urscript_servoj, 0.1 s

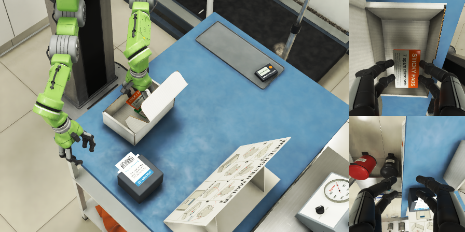R joints 49 -2 80 35 67 -130 -90, 469 -518 109, 33 12 -94, -9 99 9, 40, tips 18 -28 146, 18 28 147, -18 28 147, -18 -28 147. L joints -49 24 66 15 46 -131 100, 444 -207 103, 2 2 -100, -100 -6 -2, 51, tips 19 32 146, 18 -34 146, -18 -34 146, -18 33 146. Torso joints 689. Base. Camera 1141 -946 1581, -31 44 -84, 75 66 7
servoj([0.8533, -0.0395, 1.3905, 0.6057, 1.1626, -2.2679, -1.5700]) # right
rq_move(174) # right
set_thumb([0.018, -0.028, 0.146]) # right
set_index([0.018, 0.028, 0.147]) # right
set_middle([-0.018, 0.028, 0.147]) # right
set_ring([-0.018, -0.028, 0.147]) # right
servoj([-0.8531, 0.4160, 1.1461, 0.2586, 0.8024, -2.2903, 1.7395]) # left
rq_move(152) # left
set_thumb([0.019, 0.032, 0.146]) # left
set_index([0.018, -0.034, 0.146]) # left
set_middle([-0.018, -0.034, 0.146]) # left
set_ring([-0.018, 0.033, 0.146]) # left
set_torso([0.689])
set_base([0.000, 0.000, 0.0000])

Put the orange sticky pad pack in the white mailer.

servoj([0.8537, -0.0413, 1.3926, 0.6049, 1.1654, -2.2700, -1.5692]) # right
set_index([0.018, 0.028, 0.146]) # right
servoj([-0.8860, 0.7093, 0.8133, 0.2051, 0.7325, -2.1372, 1.6793]) # left
rq_move(183) # left
set_thumb([0.019, 0.024, 0.145]) # left
set_index([0.018, -0.023, 0.144]) # left
set_middle([-0.018, -0.022, 0.144]) # left
set_ring([-0.018, 0.024, 0.145]) # left
set_base([0.000, 0.000, 0.0002])
